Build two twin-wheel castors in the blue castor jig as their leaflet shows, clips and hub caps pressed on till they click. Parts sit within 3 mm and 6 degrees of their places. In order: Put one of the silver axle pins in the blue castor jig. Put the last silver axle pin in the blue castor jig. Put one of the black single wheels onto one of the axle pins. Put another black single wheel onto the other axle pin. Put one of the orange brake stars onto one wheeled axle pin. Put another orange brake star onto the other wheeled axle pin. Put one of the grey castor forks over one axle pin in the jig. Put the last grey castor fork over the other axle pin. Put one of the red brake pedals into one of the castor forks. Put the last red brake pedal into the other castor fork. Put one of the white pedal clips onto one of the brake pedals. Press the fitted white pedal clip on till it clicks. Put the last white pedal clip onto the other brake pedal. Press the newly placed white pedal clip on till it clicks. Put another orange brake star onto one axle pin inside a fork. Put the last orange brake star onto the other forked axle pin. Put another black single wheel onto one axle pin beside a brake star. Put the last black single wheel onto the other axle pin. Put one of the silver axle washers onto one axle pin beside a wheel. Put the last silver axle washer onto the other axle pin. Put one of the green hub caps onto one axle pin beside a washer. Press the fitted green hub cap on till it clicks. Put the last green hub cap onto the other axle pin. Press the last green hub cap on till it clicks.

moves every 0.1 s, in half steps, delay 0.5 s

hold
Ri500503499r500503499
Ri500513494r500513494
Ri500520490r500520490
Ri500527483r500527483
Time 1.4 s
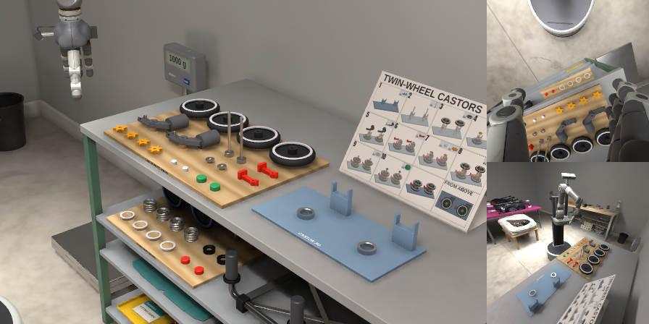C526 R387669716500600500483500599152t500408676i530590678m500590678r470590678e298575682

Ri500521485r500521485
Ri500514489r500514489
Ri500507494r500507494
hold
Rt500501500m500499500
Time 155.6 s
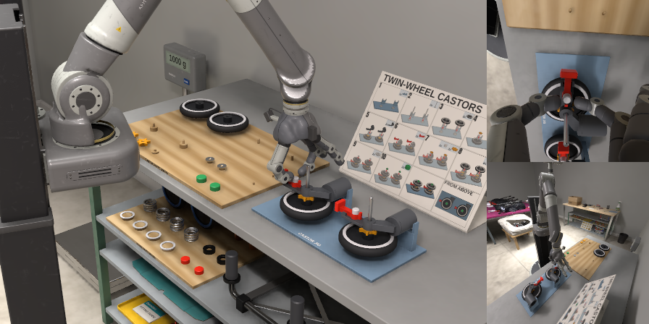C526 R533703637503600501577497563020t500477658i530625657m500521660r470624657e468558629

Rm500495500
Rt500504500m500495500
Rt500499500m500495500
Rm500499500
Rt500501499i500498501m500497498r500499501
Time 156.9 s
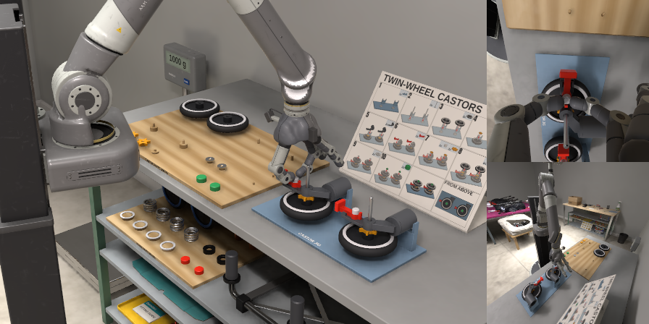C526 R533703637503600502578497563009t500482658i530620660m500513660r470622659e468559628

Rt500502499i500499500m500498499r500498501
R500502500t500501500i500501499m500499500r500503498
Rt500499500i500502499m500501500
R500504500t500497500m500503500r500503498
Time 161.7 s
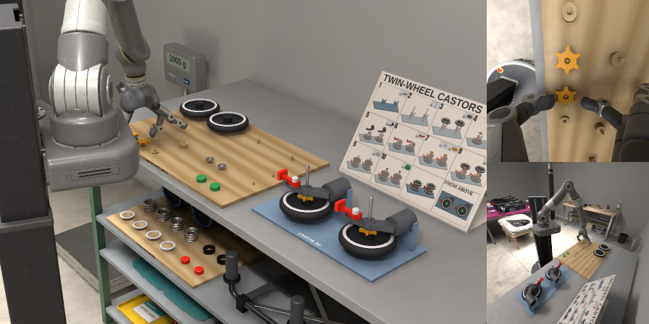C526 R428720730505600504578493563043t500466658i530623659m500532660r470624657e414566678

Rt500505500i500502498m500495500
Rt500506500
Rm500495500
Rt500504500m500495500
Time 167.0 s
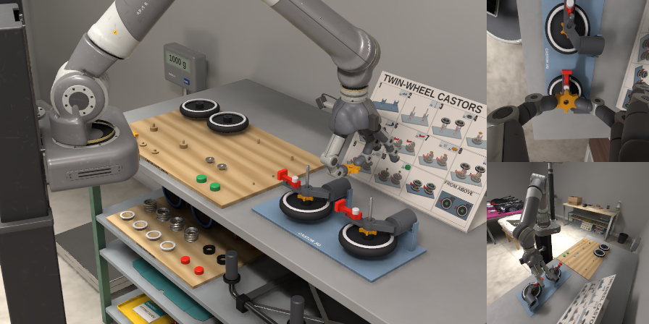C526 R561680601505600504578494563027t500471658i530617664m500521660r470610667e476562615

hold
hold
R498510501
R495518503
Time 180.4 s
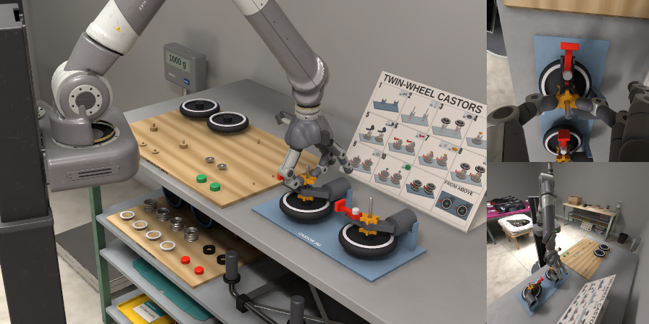C526 R540702629504600504577494563028t500472657i530611667m500522660r470610668e471560628

Rm500499500
R500496500t500499500m500501500
R500494500t500498500m500502500
R500478500500498500500t500496500m500504500
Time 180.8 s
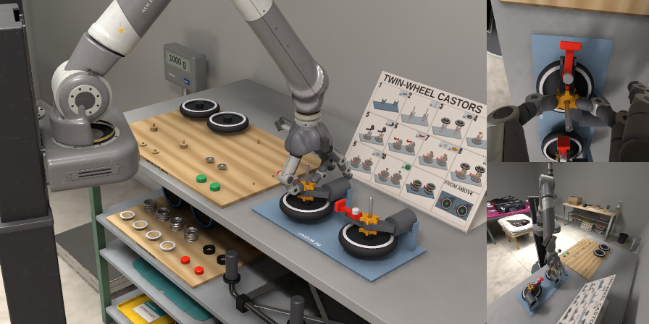C526 R540705629504600504577494563028t500472657i530611667m500522660r470610668e472562628

R500458500t500495500m500505500
R500434500500494500500i500506495m500507500r500507495
R497418503499492502500i500510493r500510493
R490426520499492502500t500499500i500510492r500510492
R484448545499492502500i500507494r500508494
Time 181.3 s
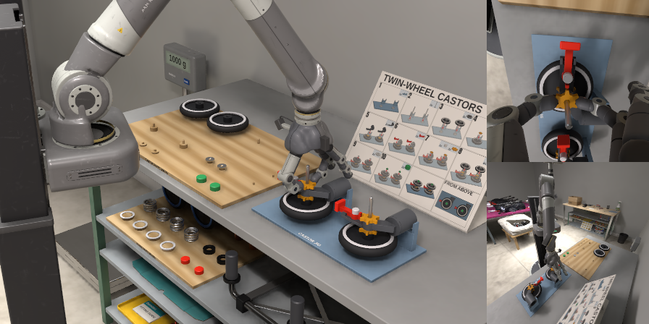C526 R540704629504600504577494563031t500470658i530611667m500524660r470610668e472561628

R472476573498492501500i500504496r500505496
R464496594498490501500
R460510603500490500500i500502499
R461516604500490500500r500503497
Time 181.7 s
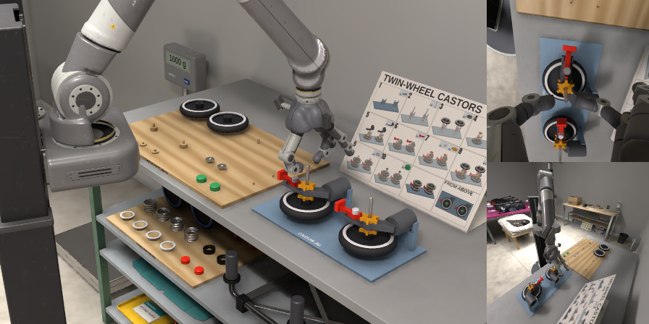C526 R540689630504600504574494567041t500466658i530619662m500531660r470618663e464555626

R460520601499490502500
R461520604499488502500
R461520604500488500500
R460520603500490500500
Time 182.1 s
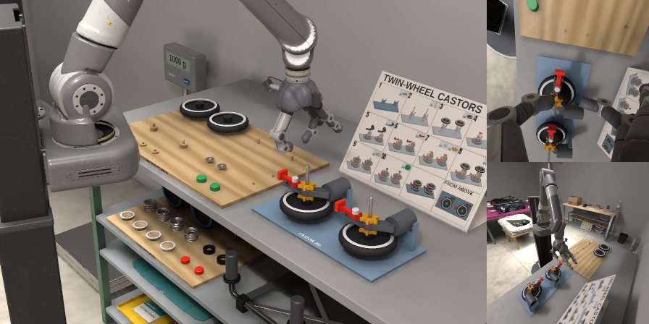C526 R533685647503600504570495572042t500466658i530624657m500531660r470622659e457552630

R460520601500490500500e493516550
R460520601500490500500e492518552
R460520603500490500500e493520550
R460520601502490501500e495524550
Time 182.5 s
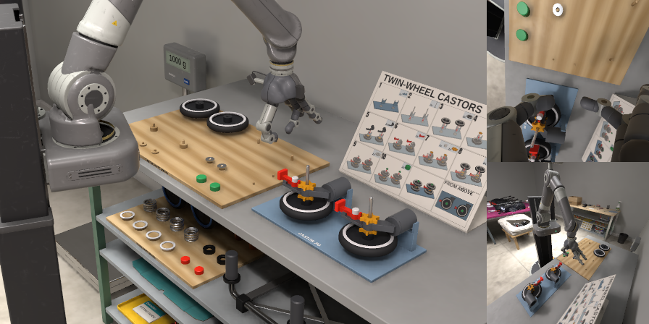C526 R525689670502600503563496577042t500466658i530625657m500532660r470622659e455553638

R462520602502490501500e495526550
R461520604500488500500
R460520603500488500500
R460520601500490500500
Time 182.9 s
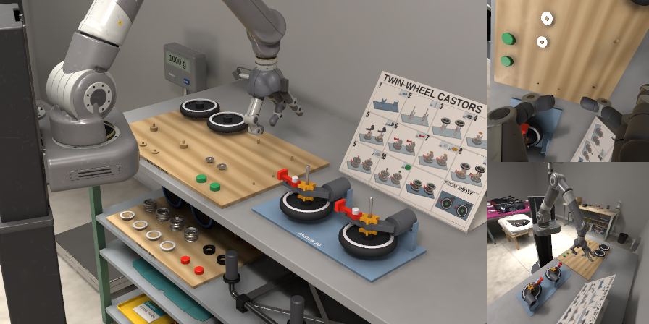C526 R516693692502600502557497582042t500466658i530625657m500532660r470622659e454557649

R463520600500490500500
R460520601502490501500
R460520603502490501500
R460520601500490500500
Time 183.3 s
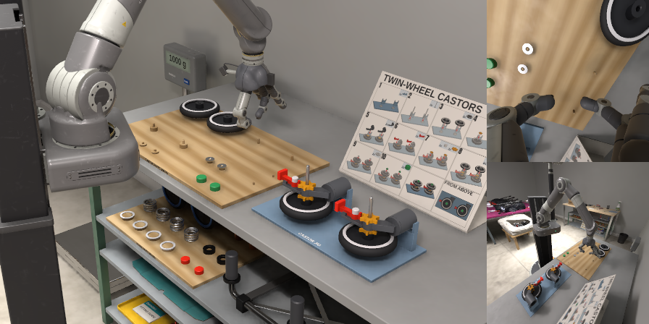C526 R507698715501600502550497586042t500466658i530625657m500532660r470622659e453563661

R463522598500490500500
R466522588502490499500
R474522565502492499500
R485522541502494501500
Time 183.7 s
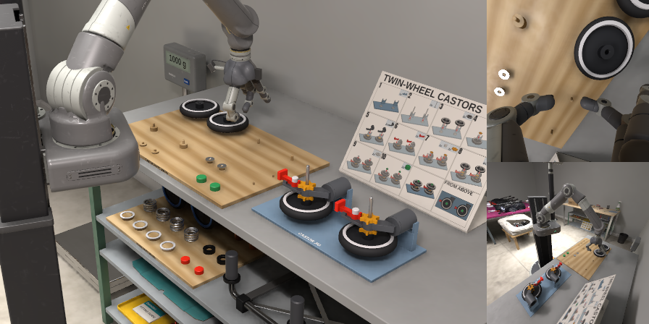C526 R499703738501600502544498590042t500466658i530625657m500532660r470622659e451571673

R495514517
R499504504
hold
hold
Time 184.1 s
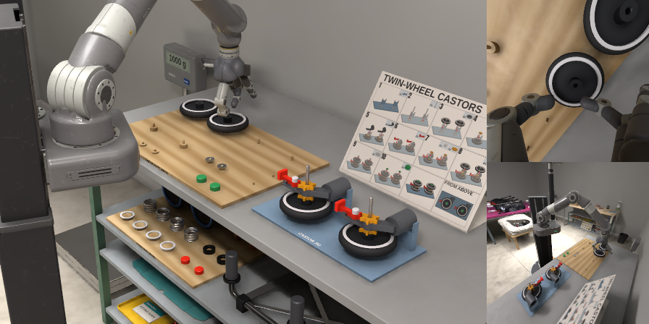C526 R491707758501600501537498593042t500466658i530625657m500532660r470622659e449583684

R502510499
R504520499
R502524501
R502524501
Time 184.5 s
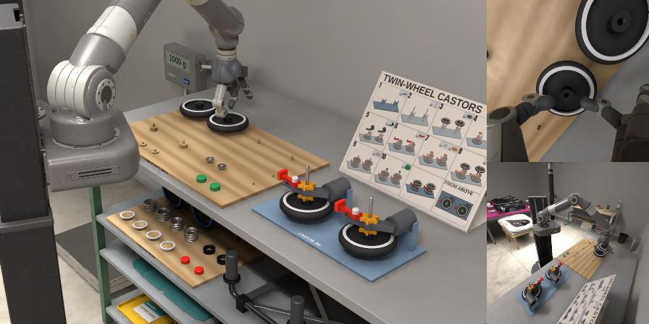C526 R489710762500600502535498594042t500466658i530625657m500532660r470622659e449588688

R500520500
R500514500
hold
hold
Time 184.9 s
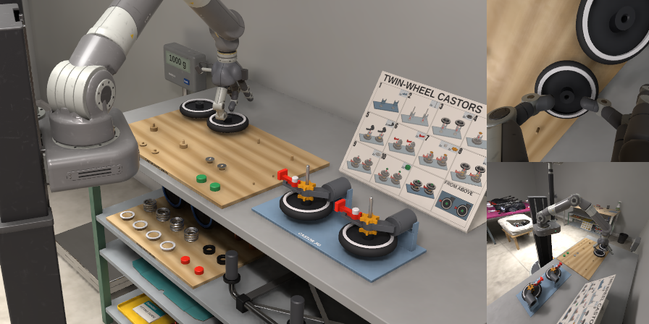C526 R490712762500600502535498594042t500466658i530625657m500532660r470622659e450589688

hold
Rt500506500m500495500r500503498
hold
Rm500495500
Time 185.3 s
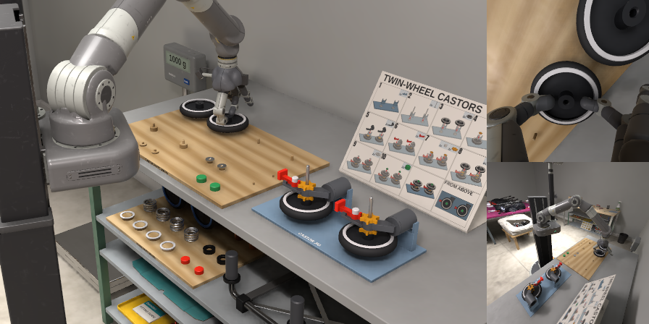C526 R490716762500600502535498594042t500466658i530625657m500532660r470622659e450591689

Rt500504500m500495500
Rm500495500
Rm500495500
Rt500503500m500495500
Rt500504500m500495500
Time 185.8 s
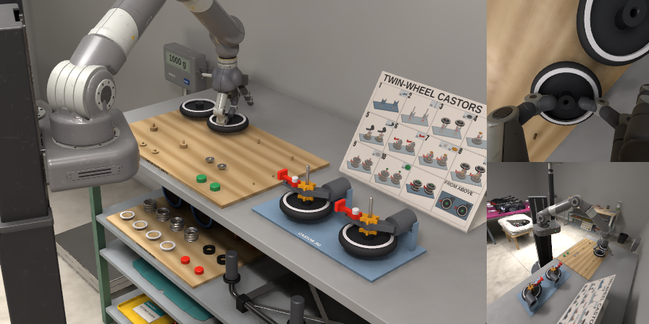C526 R490717762500600502535498594036t500470658i530625657m500528660r470624658e450591689

Rt500499500m500498500
Rt500500499i500499501m500497498r500499501
Rt500502498i500495504m500495497r500493506
Ri500492507
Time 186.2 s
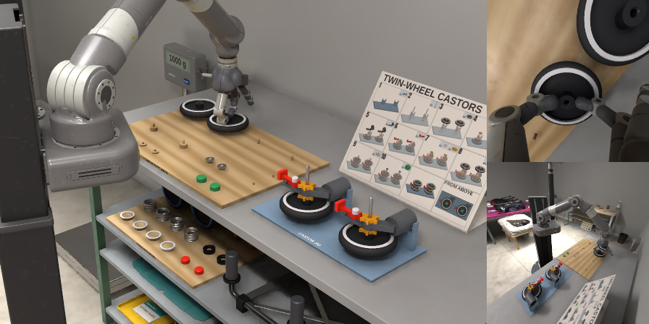C526 R490717762500600502535498594026t500473658i530625657m500522660r470625657e450591689

R501492498t500504499i500493506m500495498r500492506
R501478498i500492506r500492506
R501454498r500492506
R501428498i500495503r500492505
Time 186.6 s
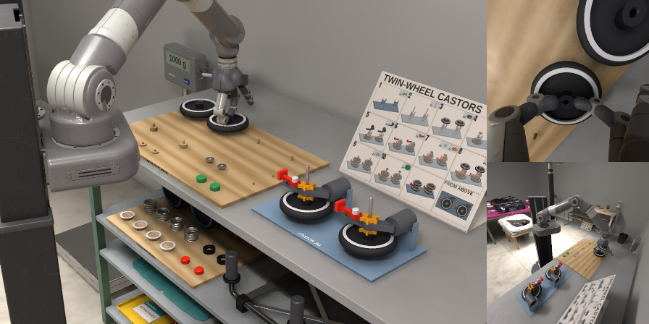C526 R490717762500600502535498594024t500473658i530624658m500520660r470624657e450591689

R509418484i500494504r500492505
R520422458i500493504r500492505
R533436432i500493504r500493504e496440453
R542452414e502444449
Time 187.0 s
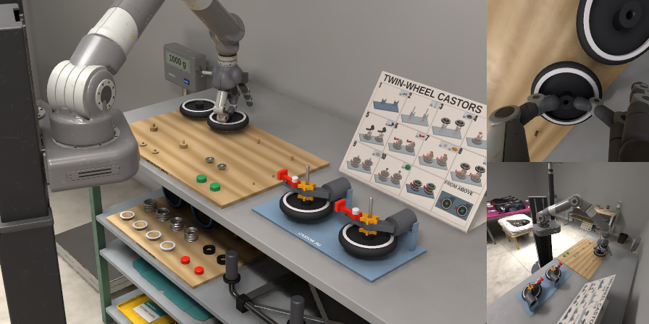C526 R490713762500600502535498594022t500474658i530614666m500520660r470614665e450590689

R544468406i500495503
R547480403
R550484402
R548486401
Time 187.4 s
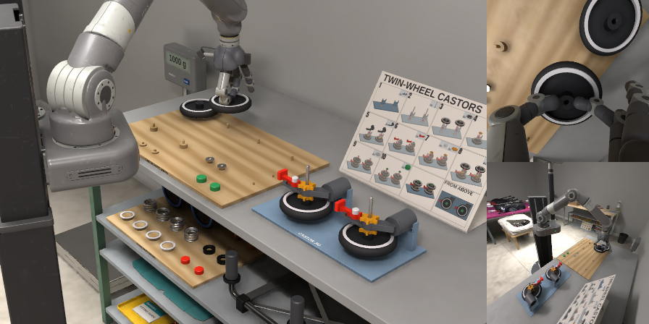C526 R493697756501600502535497594022t500474658i530606670m500520660r470604672e449580682

R548486401
R548488401
R547488403
R547488403
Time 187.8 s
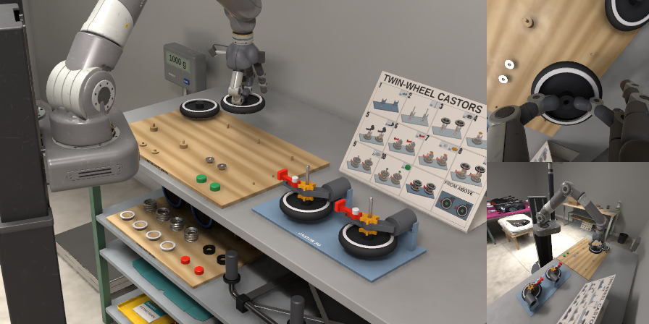C526 R503690735501600503535497594022t500474658i530601674m500520660r470601673e450568670

R548488401
R548488401
R550488402
R548488401
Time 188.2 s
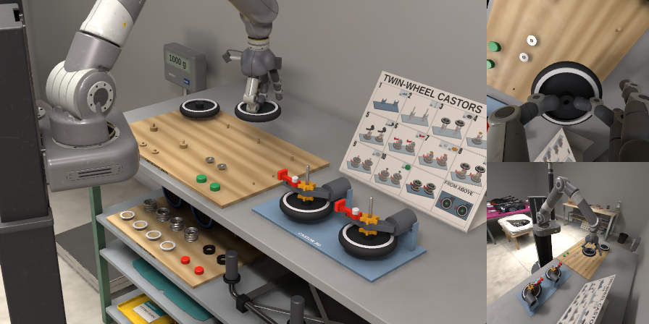C526 R513688713501600503535497594022t500474658i530601674m500520660r470601673e453562658

R548488401
R548488401
R547488403
R547488403e512498472
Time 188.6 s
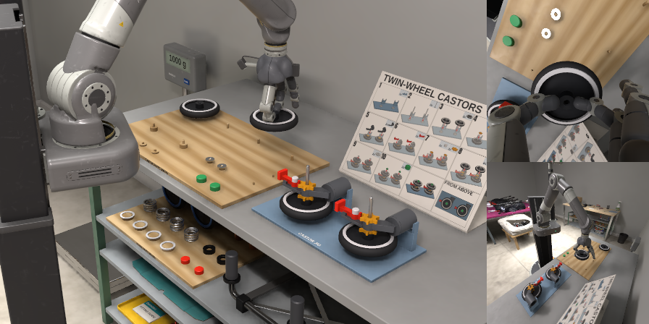C526 R522685694500600503535497594022t500474658i530601674m500520660r470601673e456557648

R547488403
R547488403
R550486402
R548488401
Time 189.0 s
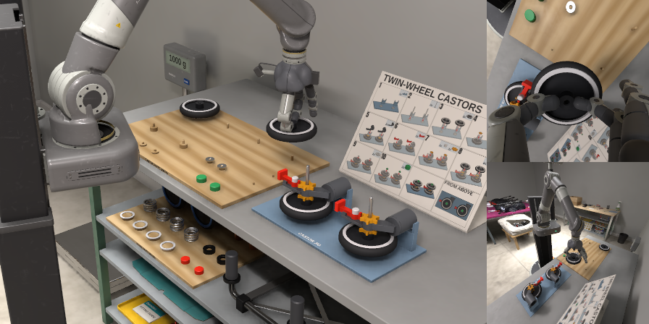C526 R534683669500600502535498594022t500474658i530600674m500520660r470601673e459556638

R548488401
R548488401
R547488403
R547488403
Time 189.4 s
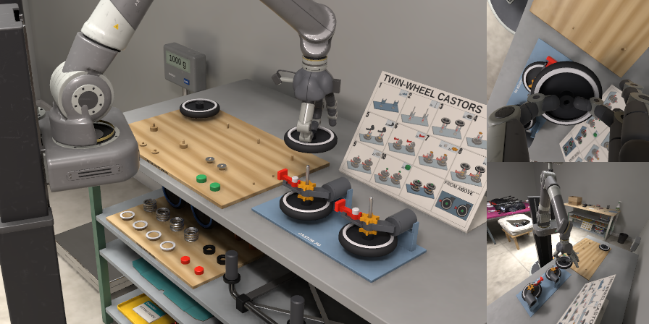C526 R543680651500600502535498594022t500474658i530600674m500520660r470601673e463556631

R548488401
R548490401
R547494405
R544502408
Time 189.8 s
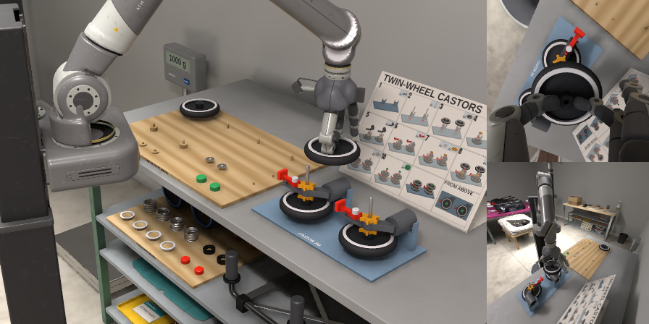C526 R555677626500600502535498594022t500474658i530600674m500520660r470601673e469558624

R535514426
R523524454
R512522480
R504510495
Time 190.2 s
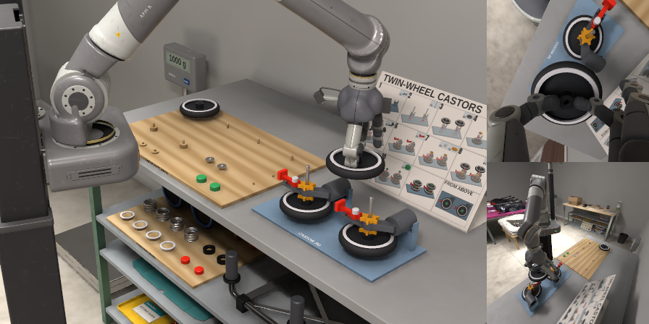C526 R564675607500600502535498594022t500474658i530600674m500520660r470601673e476563615

hold
hold
hold
R498510501498500499500
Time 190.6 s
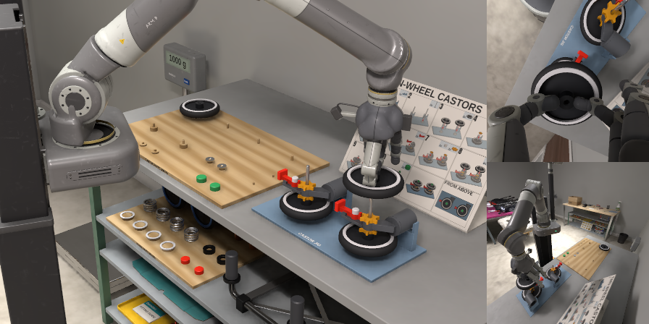C526 R572679590500600502535498594022t500474658i530600674m500520660r470601673e483569608

R497518503496500501500e506506514
R497522503e509508513
R499522502
R499528498
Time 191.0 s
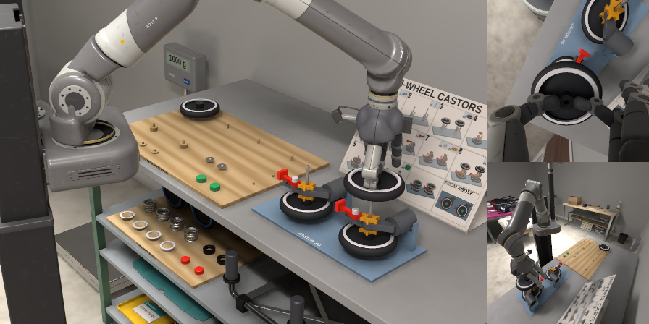C526 R572679590500600502535498594022t500474658i530600674m500520660r470601673e484570608

R501538498
R500544500
R500542500
R498530499
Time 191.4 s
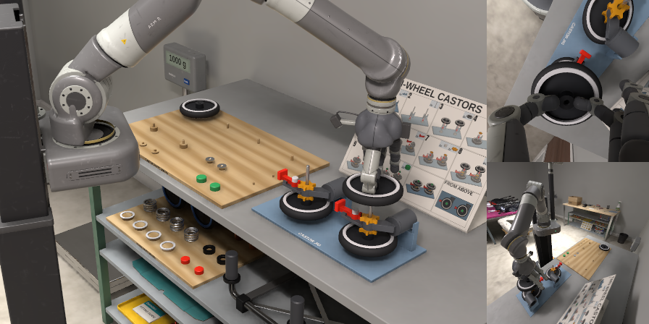C526 R572683591500600500535500594022t500474658i530600674m500520660r470601673e485571610

R500518500
R500508500
hold
hold
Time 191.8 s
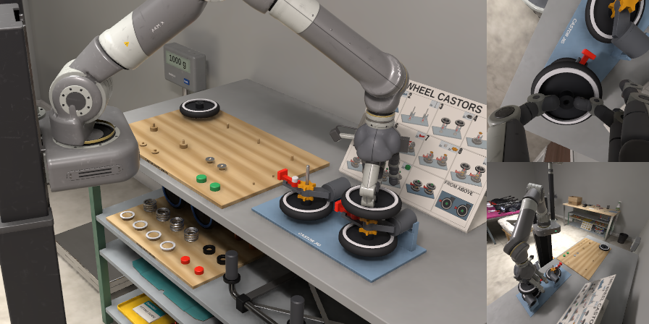C526 R572691590500600500535500594022t500474658i530600674m500520660r470601673e487574609

hold
R500498500t500502499m500498499
Rt500500501m500499500
R500496500t500498500m500501500
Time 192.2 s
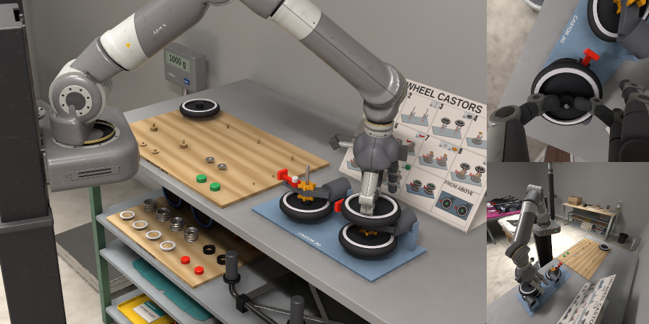C526 R572696590500600500535500594022t500474658i530600674m500520660r470601673e489576609

R500494500t500497500m500503500
R500478500t500496499m500504499
R499462502t500493500i500507496m500509500r500507496
R491450516i500515490m500509500r500514491
R480448536t500496500i500516490r500518488
R466462565i500515489r500515489
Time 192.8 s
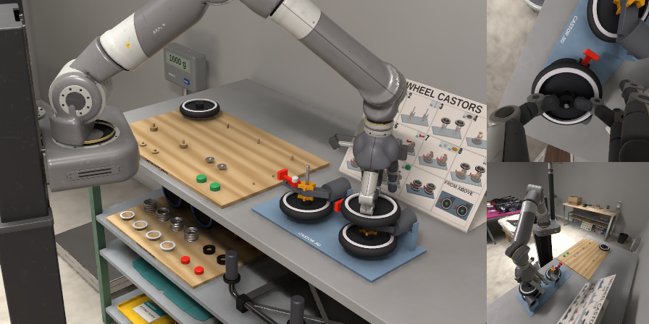C526 R571695590500600500535500594024t500473658i530600674m500521660r470601673e489576609

R453482589i500510492r500510493
R448498598502500501500r500506495
R448506598i500505496
R448510598
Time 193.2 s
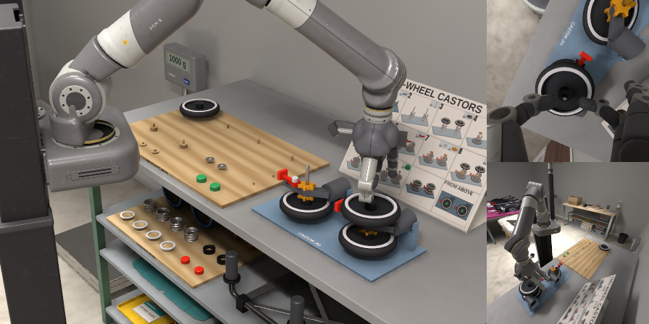C526 R571688592500600500535500594038t500468658i530607670m500528660r470607670e486572610

R448512600i500505496e469482545
R446512599
R448510598
R449510596
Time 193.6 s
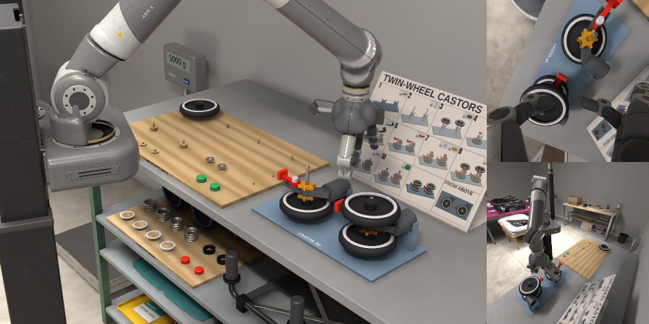C526 R562683609501600501535499594042t500466658i530619662m500531660r470623658e477563617

R448510598i500502498
R446512599
R447512597
R448510598
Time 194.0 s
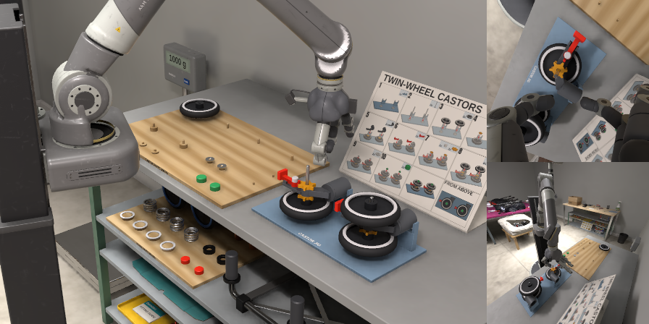C526 R550686631500600501535499594043t500466658i530624658m500531660r470624657e470559626

R448510598
R448510598
R448512598
R449512596
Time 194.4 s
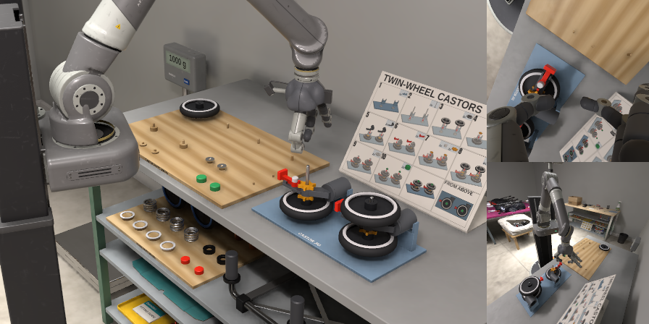C526 R537688655500600501535499593043t500466658i530623659m500531660r470624657e464557634

R449512596
R448510598e477512548
R447510597
R447510597
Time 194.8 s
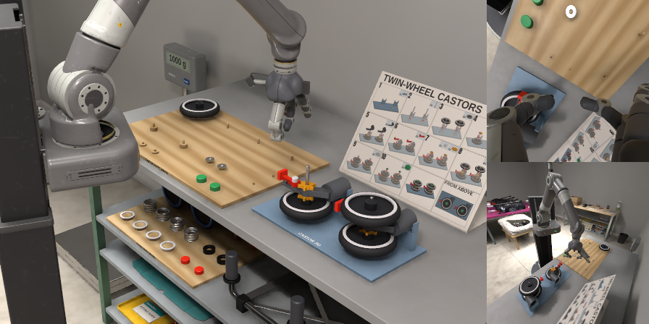C526 R526691677500600501535499593043t500466658i530623659m500531660r470624657e459557642

R449512596
R450512598502500499500
R448512598
R447510597
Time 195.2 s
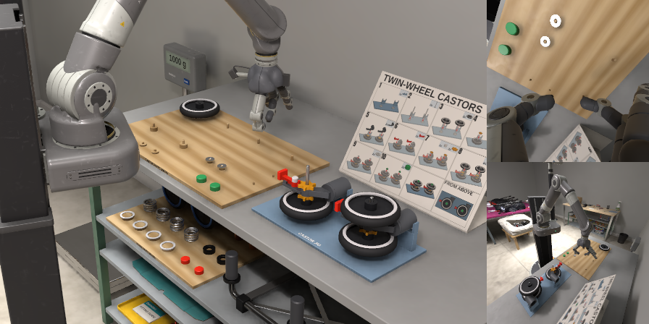C526 R515693699500600501535499594043t500466658i530623659m500531660r470624657e455559652

R447510597
R448512598
R449512596
R449510596
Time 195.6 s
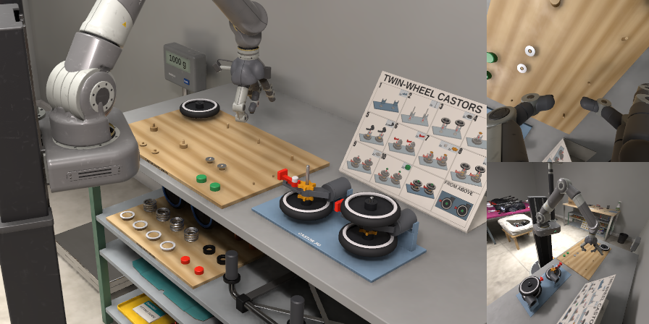C526 R504696720501600501536499593043t500466658i530623659m500531660r470624657e451563663

R448510598
R448512598
R449512596e471554552
R449512596
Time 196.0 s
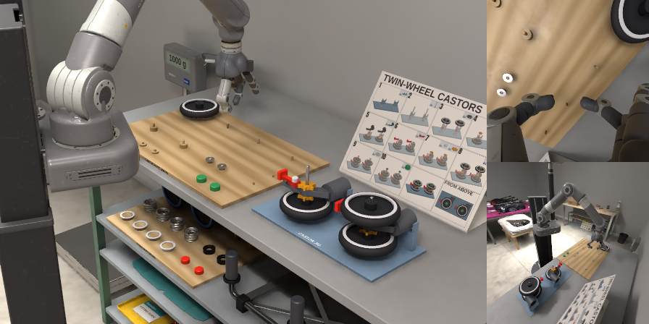C526 R492698742501600501536499593043t500466658i530623659m500531660r470624657e447570674

R449514596
R452520593
R457528582
R470534556
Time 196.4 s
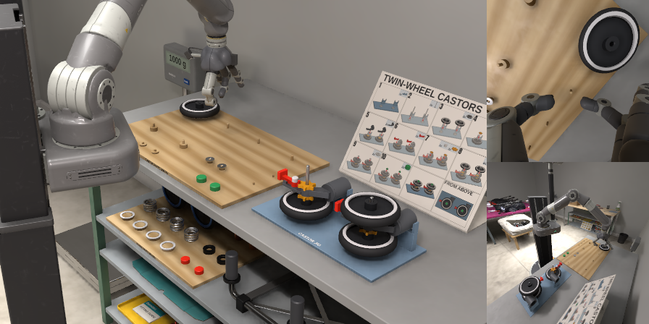C526 R482701761501600501536499593043t500466658i530623659m500531660r470624657e443581685

R485532531
R495518511
hold
R500498500
